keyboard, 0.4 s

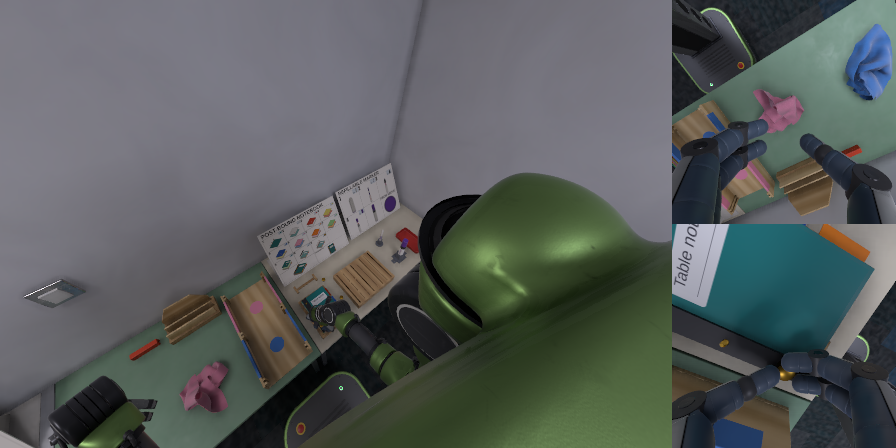R -60 1009 284, 1 100 -1, 94 -1 -35, 5, tips 0 -12 128, 12 7 129, -12 14 130. L -498 730 -1, 0 100 0, -100 0 -7, 32, tips 0 25 145, 12 -24 147, -12 -24 147. Base. Head -39 50. Camera 1814, 0 77 64, 100 0 0

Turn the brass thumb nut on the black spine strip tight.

R> e1 z9 thumb 0 -6 -1 index 0 4 0 middle 0 8 2
